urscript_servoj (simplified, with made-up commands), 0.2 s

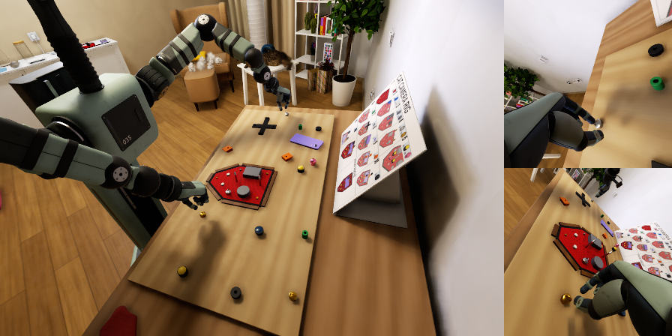R joints 144 30 16 135 0 4 -66, 391 -118 67, -1 0 -100, 54 84 -1, 1, tips 13 29 103, 14 48 104, 5 37 61, -8 34 54. L joints 138 50 20 97 57 12 -1, 504 483 71, -1 0 -100, -60 -80 1, 6, tips 12 -26 105, 13 -52 106, 6 -37 62, -8 -34 55. Torso joints 652. Base. Camera 743 -467 590, -32 68 -66, 94 33 -11
right: servoj([2.5159, 0.5235, 0.2764, 2.3522, 0.0018, 0.0752, -1.1574])
right: rq_move(252)
right: set_thumb([0.013, 0.029, 0.103])
right: set_index([0.014, 0.048, 0.104])
right: set_middle([0.005, 0.037, 0.061])
right: set_ring([-0.008, 0.034, 0.054])
left: servoj([2.4083, 0.8777, 0.3424, 1.6904, 0.9951, 0.2072, -0.0193])
left: rq_move(235)
left: set_thumb([0.012, -0.026, 0.105])
left: set_index([0.013, -0.052, 0.106])
left: set_middle([0.006, -0.037, 0.062])
left: set_ring([-0.008, -0.034, 0.055])
set_torso([0.652])
set_base([0.000, 0.000, 0.0000])

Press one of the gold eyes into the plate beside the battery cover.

right: rq_move(235)
right: set_thumb([0.013, 0.025, 0.104])
right: set_index([0.013, 0.053, 0.105])
right: set_middle([0.005, 0.037, 0.063])
right: set_ring([-0.008, 0.034, 0.056])
left: servoj([2.3773, 0.8885, 0.3202, 1.5920, 0.9590, 0.1846, -0.0600])
left: set_thumb([0.013, -0.026, 0.105])
left: set_index([0.013, -0.053, 0.105])
